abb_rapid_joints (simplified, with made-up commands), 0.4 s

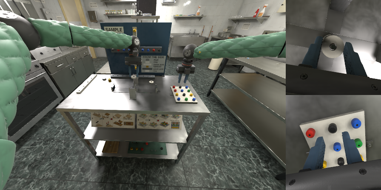R joints 122 47 -124 102 -71 77 -132, 788 -292 76, 0 0 -100, -3 -100 0, 32. L joints 115 26 -115 87 133 -94 51, 772 69 131, -42 1 -91, 2 100 0, 38. Torso joints 537. Camera 151 -1 430, 80 1 -61, 1 -100 0
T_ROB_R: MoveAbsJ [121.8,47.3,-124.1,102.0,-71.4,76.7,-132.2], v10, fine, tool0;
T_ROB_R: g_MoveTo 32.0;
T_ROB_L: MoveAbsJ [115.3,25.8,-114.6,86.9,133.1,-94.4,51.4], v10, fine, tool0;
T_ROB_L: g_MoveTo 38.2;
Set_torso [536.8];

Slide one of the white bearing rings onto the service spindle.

T_ROB_L: MoveAbsJ [113.3,25.8,-115.7,87.8,131.5,-91.8,51.3], v100, fine, tool0;
T_ROB_L: g_MoveTo 28.3;
